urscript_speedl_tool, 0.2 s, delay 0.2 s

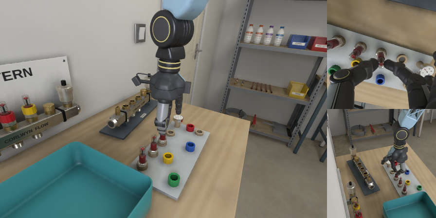R 23 296 468, 0 100 1, 22 -1 98, 9, tips 0 -18 175, 30 110 168, 0 14 178, -30 109 169. Camera 378, 3 45 89, 100 -7 0

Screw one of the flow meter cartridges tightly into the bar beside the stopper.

speedl(in_tool([0.022, 0.023, -0.065, 0.00, 0.01, -0.87]), a=5)
rq_move(255)
set_thumb([0.000, 0.000, 0.000])
set_index([0.000, -0.023, 0.012])
set_middle([0.000, 0.000, 0.000])
set_ring([0.000, -0.019, 0.008])
